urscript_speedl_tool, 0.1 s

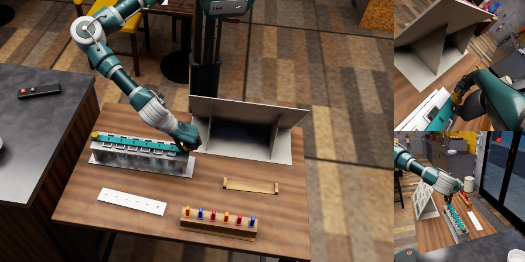R -2 972 776, 0 100 0, 99 0 11, 23, tips 15 27 124, 24 65 125, 6 65 125, -10 43 56, -22 42 51. Base. Camera 1099, 3 75 66, 100 -4 0

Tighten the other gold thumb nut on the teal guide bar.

speedl(in_tool([0.001, 0.005, 0.001, 0.00, 0.00, -1.85]), a=5)
rq_move(188)
set_thumb([-0.006, -0.017, 0.001])
set_index([0.001, 0.018, -0.001])
set_middle([-0.001, 0.021, 0.001])
set_ring([0.000, 0.000, 0.000])
set_little([0.000, 0.000, 0.000])
set_base([0.000, 0.000, 0.00])
